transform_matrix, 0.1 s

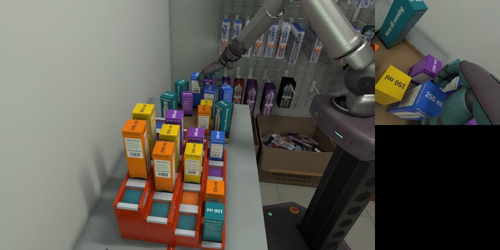R 423 -436 172, -5 -13 -99, 92 -40 0, 63, tips 15 6 125, 23 85 126, 6 84 125, -10 41 66, -22 40 59. Base. Camera 731 596 721, -16 -80 -59, -98 18 1
matrix: 0.395 0.917 -0.052 0.423 0.909 -0.398 -0.125 -0.436 -0.136 0.003 -0.991 0.172; gripper: 0.063; thumb: 0.015 0.006 0.125; index: 0.023 0.085 0.126; middle: 0.006 0.084 0.125; ring: -0.010 0.041 0.066; little: -0.022 0.040 0.059
base: 0.000 0.000 0.000

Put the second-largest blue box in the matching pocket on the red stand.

matrix: 0.396 0.917 -0.052 0.422 0.908 -0.399 -0.126 -0.436 -0.136 0.003 -0.991 0.157; gripper: 0.056; thumb: 0.015 0.009 0.125; index: 0.023 0.081 0.126; middle: 0.006 0.079 0.125; little: -0.021 0.040 0.059
